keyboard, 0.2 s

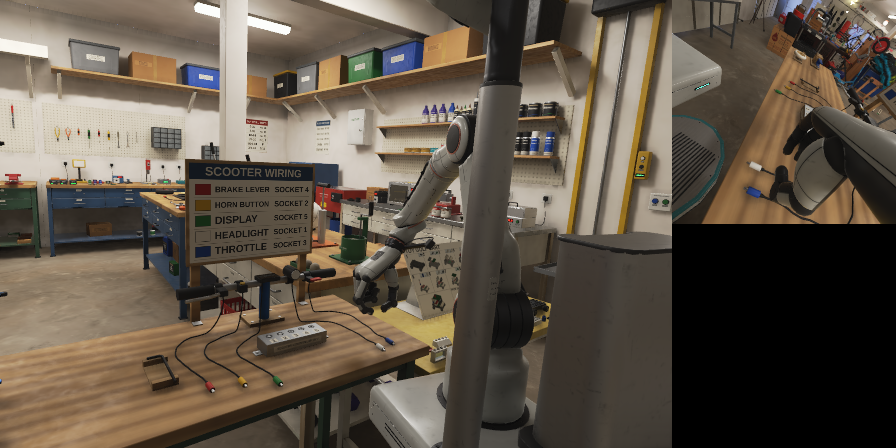R 140 428 1080, 7 99 -8, -90 3 -44, 11, tips 24 43 155, 25 90 157, 9 62 105, -14 57 94, -30 55 85. Camera 522, 1 16 99, 100 -5 0

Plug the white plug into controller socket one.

> f16 s3 k6 l3 x1
